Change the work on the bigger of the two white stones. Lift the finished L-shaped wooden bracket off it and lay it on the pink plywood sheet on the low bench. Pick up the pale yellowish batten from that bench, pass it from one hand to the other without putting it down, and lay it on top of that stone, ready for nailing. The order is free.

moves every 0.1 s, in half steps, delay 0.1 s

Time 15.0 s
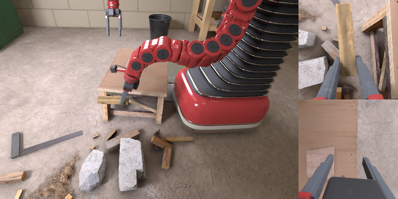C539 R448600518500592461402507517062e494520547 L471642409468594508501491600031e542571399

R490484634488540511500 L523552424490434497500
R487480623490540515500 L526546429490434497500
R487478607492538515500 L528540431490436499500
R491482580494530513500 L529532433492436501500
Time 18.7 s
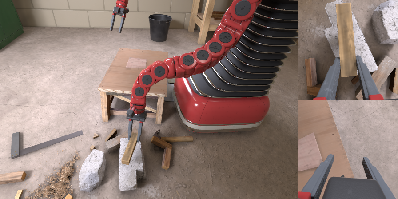C539 R444604548476588458413500549062e508528571 L487668373491593464403500523031e539586404

Re500502500 L502538502e481512532
L500546502
L498542502498500502500
L498534502
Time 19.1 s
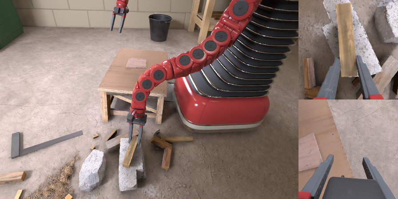C539 R444604548476588458413500549062e508529571 L488674373492593464403500523031e537587408

L501530504
L502520502
L499508504498500500529
L502502500498500500500
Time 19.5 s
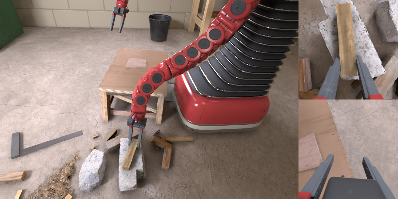C539 R444604548476588458413500549062e508529571 L488679373491593464403500523031e533589413

hold
hold
hold
L500496502
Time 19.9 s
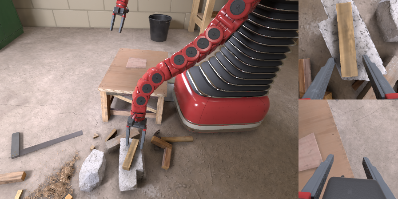C539 R444604548476588458413500549062e508529571 L488679373492593463403500523060e533589414

hold
hold
hold
R502494500e496494499 L500494502e497494504
R502480502e496480499 L500480500e496482501
